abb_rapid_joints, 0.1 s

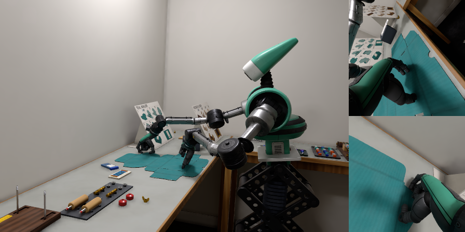R joints 71 8 -57 47 29 -70 51, 693 -103 801, -12 3 -99, 95 -29 -12, 27, tips 16 19 106, 16 78 109, 6 43 74, -10 40 66, -21 39 60. L joints 43 52 -55 120 66 -53 -41, 430 61 819, 33 -4 -94, -1 100 -4, 61, tips 15 -9 124, 24 -84 126, 6 -84 125, -10 -40 66, -21 -39 59. Torso joints 226. Base. Camera 128 1681 1292, 22 -97 -14, -97 -23 5
T_ROB_R: MoveAbsJ [71.2,8.5,-57.1,46.9,28.5,-70.4,51.3], vmax, fine, tool0;
T_ROB_R: g_MoveTo 27.0;
T_ROB_R: Set_thumb [16.1,18.8,106.2];
T_ROB_R: Set_index [15.7,78.4,108.5];
T_ROB_R: Set_middle [6.4,43.3,74.3];
T_ROB_R: Set_ring [-9.8,40.1,66.2];
T_ROB_R: Set_little [-21.5,39.0,59.8];
T_ROB_L: MoveAbsJ [43.4,51.6,-54.9,120.5,65.8,-52.6,-40.8], vmax, fine, tool0;
T_ROB_L: g_MoveTo 60.6;
T_ROB_L: Set_thumb [14.5,-8.8,124.3];
T_ROB_L: Set_index [23.8,-84.4,125.5];
T_ROB_L: Set_middle [5.9,-84.3,125.4];
T_ROB_L: Set_ring [-9.6,-40.2,66.4];
T_ROB_L: Set_little [-20.8,-39.0,59.2];
Set_torso [226.1];
Set_base [0.0,0.0,0.0];

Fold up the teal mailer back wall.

T_ROB_R: MoveAbsJ [71.1,7.9,-57.2,46.0,28.9,-70.4,50.9], vmax, fine, tool0;
T_ROB_R: g_MoveTo 12.1;
T_ROB_R: Set_thumb [16.2,19.7,106.2];
T_ROB_R: Set_index [17.7,66.5,106.6];
T_ROB_R: Set_middle [6.4,43.2,73.6];
T_ROB_R: Set_ring [-9.9,40.1,66.2];
T_ROB_R: Set_little [-21.0,39.0,59.0];
T_ROB_L: MoveAbsJ [42.4,51.2,-55.6,118.7,65.6,-51.3,-41.9], vmax, fine, tool0;
T_ROB_L: g_MoveTo 45.5;
T_ROB_L: Set_thumb [24.6,-15.8,124.3];
T_ROB_L: Set_index [24.7,-85.4,126.0];
T_ROB_L: Set_middle [5.9,-84.2,125.3];
T_ROB_L: Set_ring [-9.7,-40.4,65.9];
T_ROB_L: Set_little [-20.5,-39.0,59.1];
Set_torso [225.1];
Set_base [-0.1,0.1,0.0];
